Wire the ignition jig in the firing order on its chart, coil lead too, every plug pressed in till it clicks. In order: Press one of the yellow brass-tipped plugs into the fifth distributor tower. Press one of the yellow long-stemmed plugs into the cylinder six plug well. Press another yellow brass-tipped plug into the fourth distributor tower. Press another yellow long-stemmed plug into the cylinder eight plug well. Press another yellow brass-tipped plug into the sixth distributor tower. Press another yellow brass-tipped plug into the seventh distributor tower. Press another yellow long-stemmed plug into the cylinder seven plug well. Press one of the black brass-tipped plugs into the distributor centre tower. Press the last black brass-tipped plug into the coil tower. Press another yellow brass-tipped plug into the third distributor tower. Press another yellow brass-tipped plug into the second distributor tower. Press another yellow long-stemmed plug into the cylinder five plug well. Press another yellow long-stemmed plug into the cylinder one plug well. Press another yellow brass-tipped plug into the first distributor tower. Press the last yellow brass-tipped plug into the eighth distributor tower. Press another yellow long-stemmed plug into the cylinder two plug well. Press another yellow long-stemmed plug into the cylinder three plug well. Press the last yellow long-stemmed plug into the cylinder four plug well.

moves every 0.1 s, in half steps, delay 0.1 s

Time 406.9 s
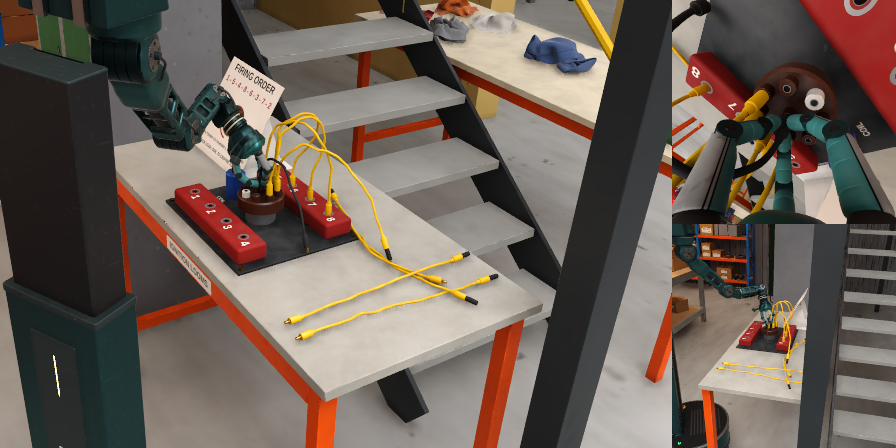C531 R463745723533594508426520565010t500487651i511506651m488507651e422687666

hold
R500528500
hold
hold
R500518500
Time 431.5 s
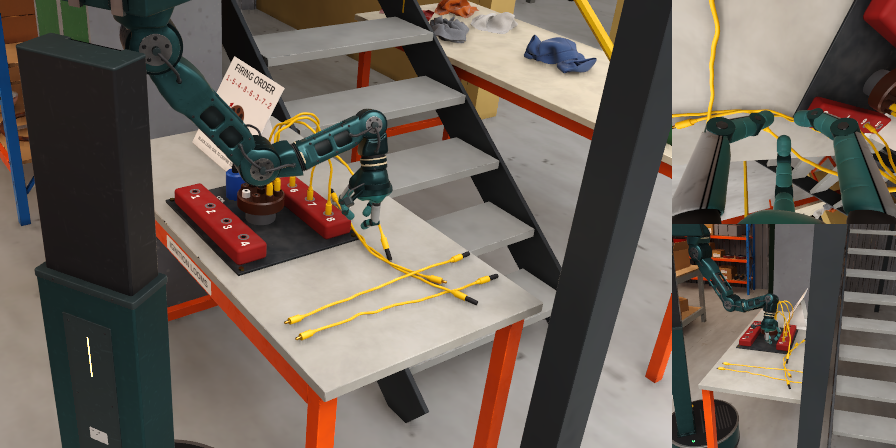C531 R527738668485594529456467584029t500477652i520511652m480511652e468693643

R461522415481466513500
R459520416479466514500
R460518419479468516500
R459518424481468515500
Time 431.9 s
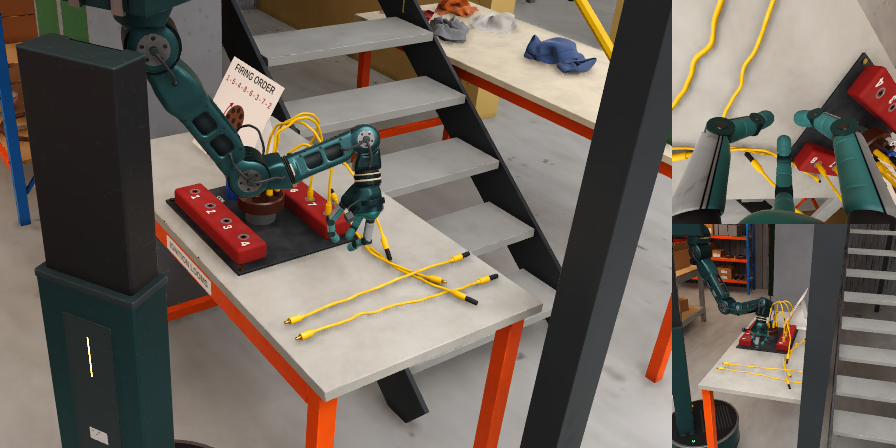C531 R519743649471595510439473575029t500477652i520511652m480512652e463698638

R460518428481468515500
R462520433481466515500
R463520437481466515500
R465524445481466515500
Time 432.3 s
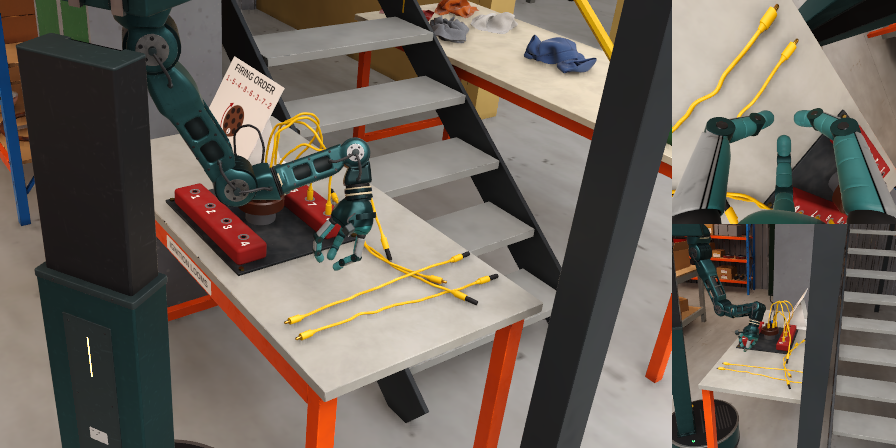C531 R511747634461591490426475563029t500477652i520511652m480512652e457702635

R467524453484468517500
R471524462487470514500
R478524473490474511500
R485520483492480508500
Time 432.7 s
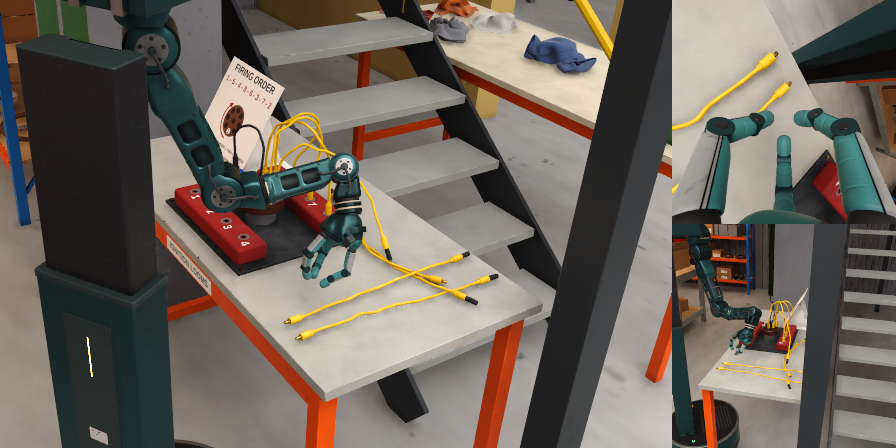C531 R504751623456585470416473547029t500477652i520511652m480511652e451705633

R489514490495486505500
R493508496497492503500
R497504497
hold
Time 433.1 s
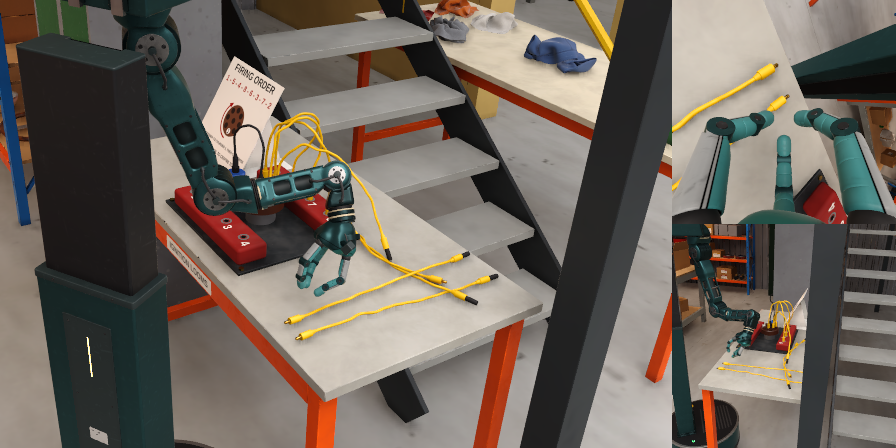C531 R501754620456581462413471539029t500477652i520511652m480512652e447706632

hold
hold
R497510497497500503500
R492522492494502508500
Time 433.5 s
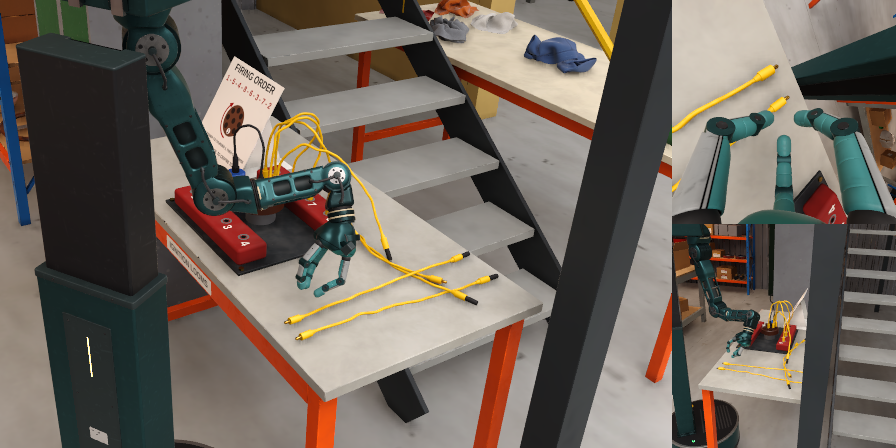C531 R501755620456581461413471539029t500477652i520511652m480512652e447706632

R488536487489504513500
R485542483486506516500
R485544483486506516500
R488540485487504514500
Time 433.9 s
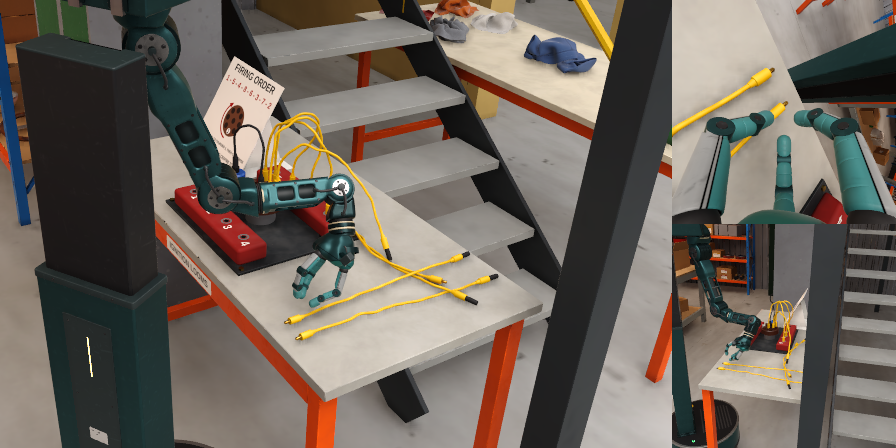C531 R499761617448574457416466543029t500477652i520511652m480511652e450705633

R488532487492502510500
R489526488
R490520492
R490518494500500500500
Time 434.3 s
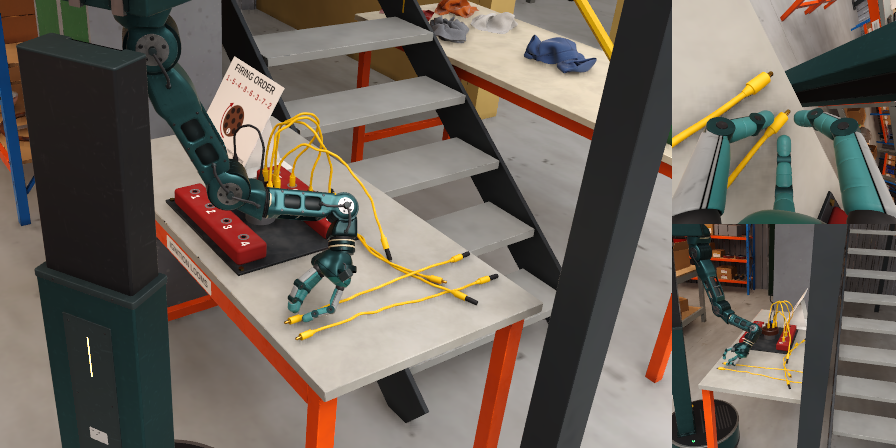C531 R496768614442567454420463547029t500477652i520511652m480511652e454703634

R493512496
R497508497
R498506499t500498501
hold
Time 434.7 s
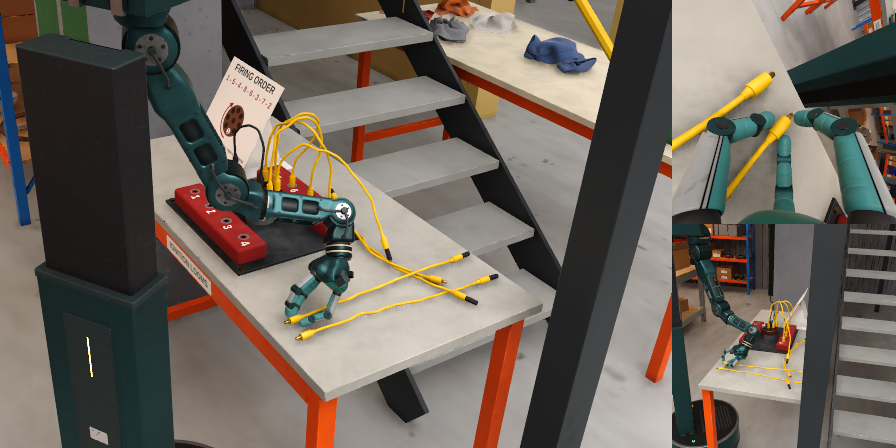C531 R495770613442567454420463547027t500479651i520511652m481511652e454703633

Rt500500501i498499500m501499500
Rt500503501i496498500m503498500
hold
Rt500503501i496498501m503498501
Rt500503501i496498501m503498501
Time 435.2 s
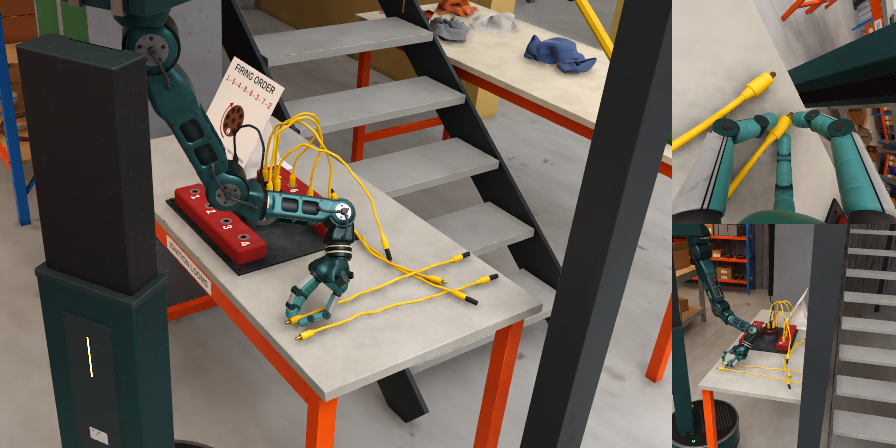C531 R495770613442567454420463547020t500483652i516509652m483510652e454703633

Rt500499500i499500500m501500500
Rt500505497i492495495m508496495
Rt500511494i486492491m515491491
R496502499t500514493i483490489m518490489
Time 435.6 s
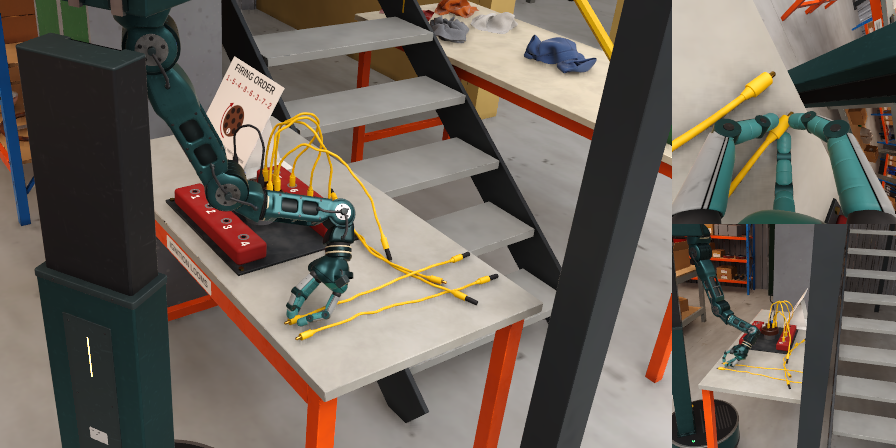C531 R495770613442567454420463547013t500484651i511506650m485508652e454703633

R482498501t500510495i494497496m512493493
R463496501500502500500t500510495i495497497m513492493
R443496494500504500500t500512494i494496497m515491491
R432498485500504500500t500510495i498498499m512492493
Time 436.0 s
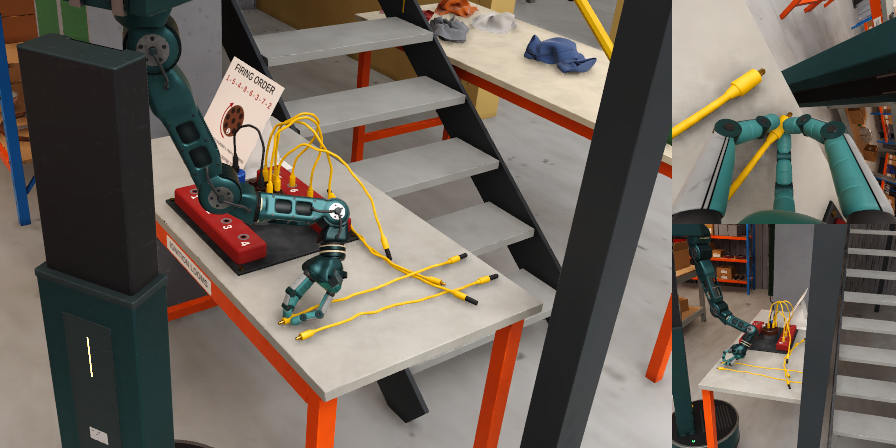C531 R490770613441567455421463548009t500485651i507504648m486508651e450705633

R427500476500504500500m512492493
R428504471m512492493
R431506466500502500500m512491493
R435508463500502500500m512491493
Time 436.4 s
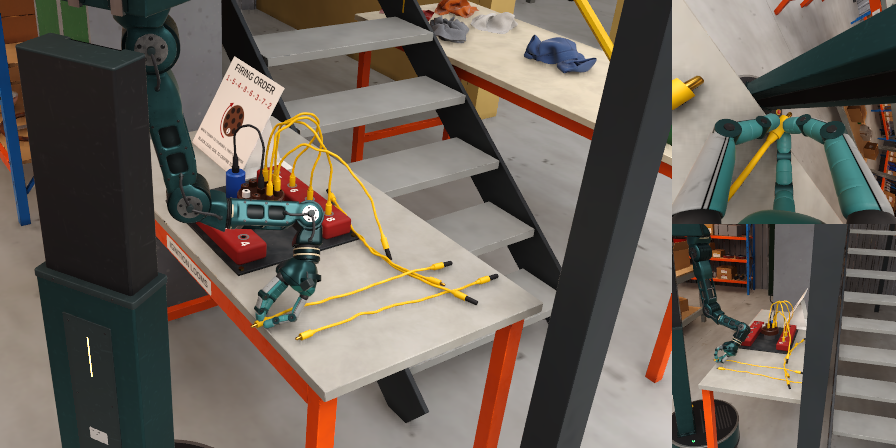C531 R475771608441567456421463549009t500485651i507504648m486508651e435709629

R441510466m512491493
R451510470498502501500t500508496i499499499m509493495
R463508477t500503499i499500500m503498499
R475506484500502500500t500499500i501500500m499500500
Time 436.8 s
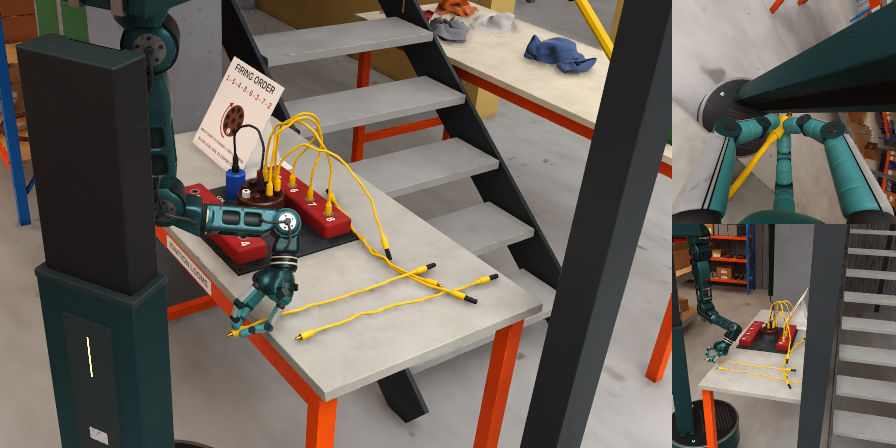C531 R464772601440567457422463551009t500485651i507504648m486508651e422711626

R490506492503502497500t500499500i501501500
R502506499506500492500t500498499i502501500m499501499
R507506504507500488500t500498499i503502500m498501499
R508506506507500488500t500497500m498501500
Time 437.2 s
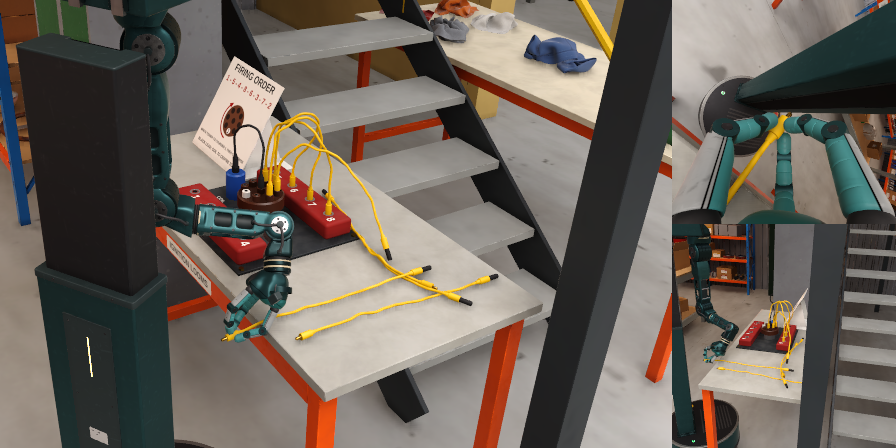C531 R462774600442571459421465550013t500482651i508504648m484509651e418711625

Rt500498500m498501500
Rt500498501i506503503m499501501
Rt500498501i507504504m499501501
Ri507504503
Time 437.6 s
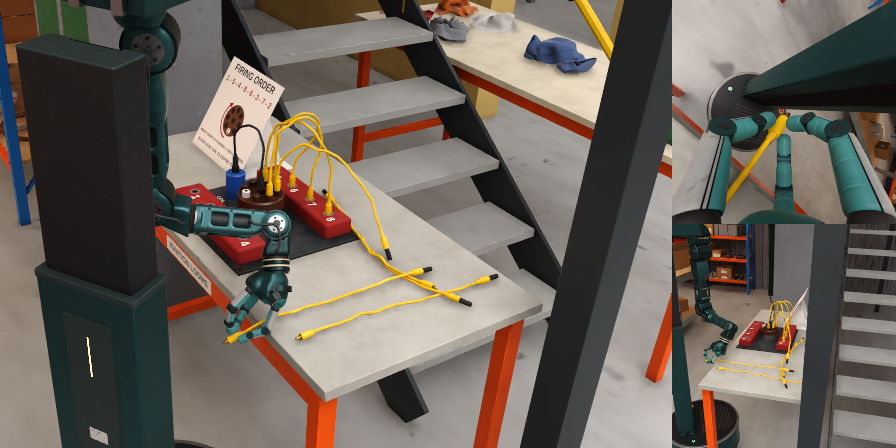C531 R463774601445574461420467550020t500480652i512507649m482510652e417711625

R500500500502500499500i505503502
R501504502501500498500t500499500m499500500
R501510502503500497500i502501501
R501514504503500495500
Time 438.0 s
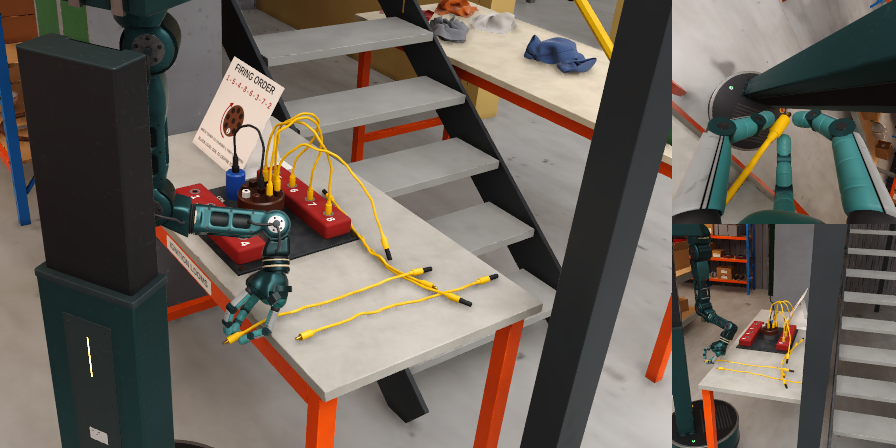C531 R463775601446575462419467549026t500478652i518510652m481511652e416711625

R501514504505500495500
R501510504503500495500
R501508502
R501504502501500498500
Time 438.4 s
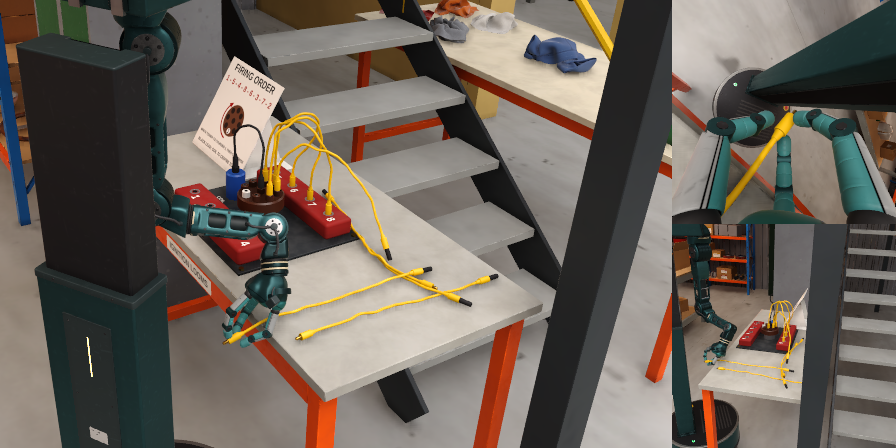C531 R464778602448578464418469548027t500478652i519511652m481511652e415710625

hold
R500500500
Rt500502500i498499500m502499500
Rt500504500i496498500m504498500
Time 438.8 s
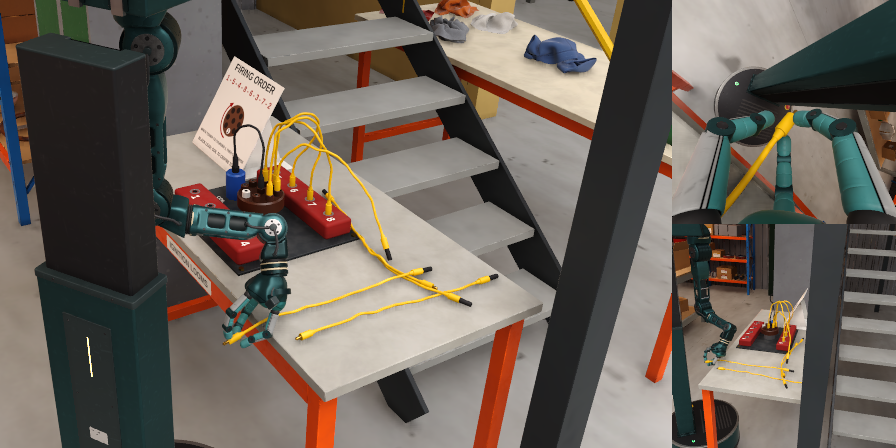C531 R464778602449578464418469548027t500478652i519511652m481511652e415710625

Ri496497500
Rt500504500i495497500m504498500
Rt500504500i496498500m504498500
Rt500504500m504498500
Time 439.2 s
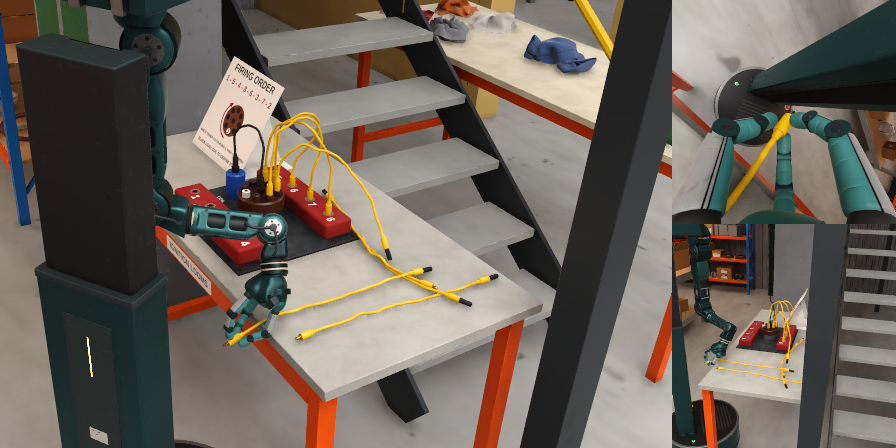C531 R464778602449578464418469548017t500483652i514508653m485509652e415710625

Rt500502499i496497498m504498498
Rt500508495i487493492m512493493
Rt500514492i480489487m519489488
Rt500515492i480488487m520489487
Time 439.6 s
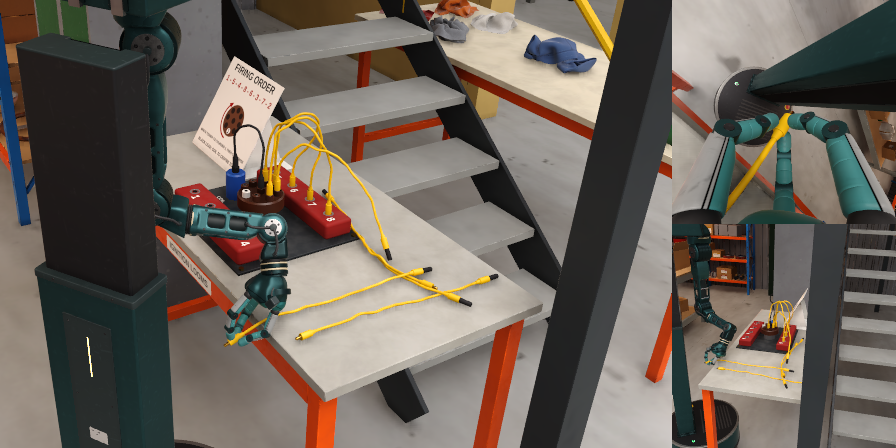C531 R464778602449578464418469548013t500484651i512507652m487508652e415710625

Ri482489488
hold
Rt500510495i489494493m513492492
hold
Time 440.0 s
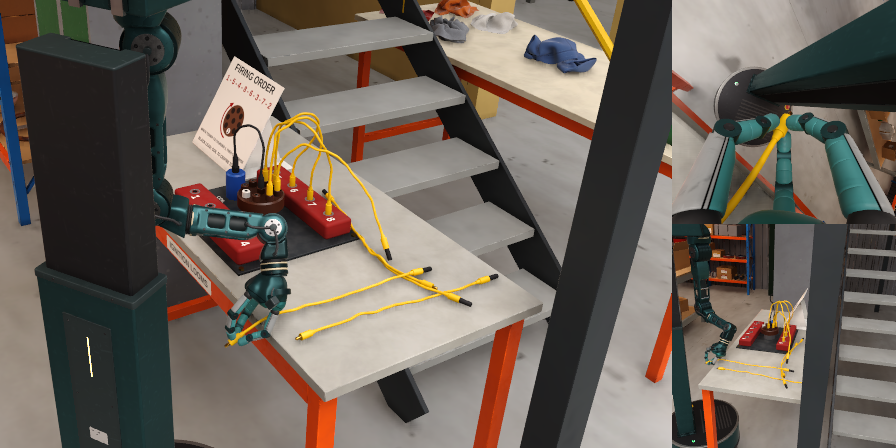C531 R464778602449578464418469548011t500485651i510506651m487507651e415710625

hold
Rm513492492
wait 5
Ri489493494m513491492
Rm513491492
Rm513491492
Rm513491492
Rm513491492
Rm513490492
Rm513490492
Rm513490492
Rm513490492
Ri489493494m513490492
Ri489493494m513490492
Ri489493494m512490492
Ri489493493m512490491
Ri490493493m512490491
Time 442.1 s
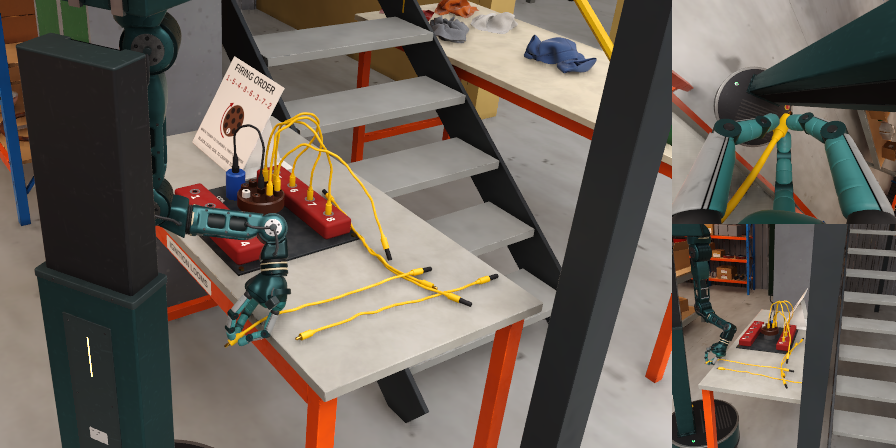C531 R464778602449578464418469548012t500485651i510506652m487508651e415710625

Rm512490492
Rm512489492
Rm512489492
Rm512489492
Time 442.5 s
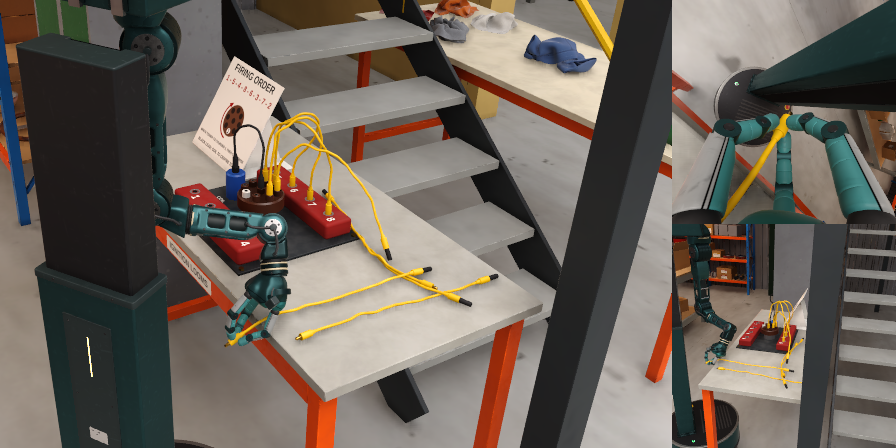C531 R464778602449578464418469548012t500485651i510506651m487508651e415710625

Rm512489492
Rm512489492
Rm512489492
Ri490494494m512489492
Rm512489492
Rm512489492
Rt499510495m512489492
Rt499510495m512489492
Rt499510495m512489492
Rt499510495m512489492
Rm512489492
Ri491494495m512488492
Rt499511495i491494495m512488492
Rt499511495i491494495m512488492
Rt499511495i491494495m512488492
Rt499511495i491494495m512488492
Rt499511495i491494495m512488492
Rt499511494i490493494m513488491
R501488498497502497500t499516491i483489488m519484486
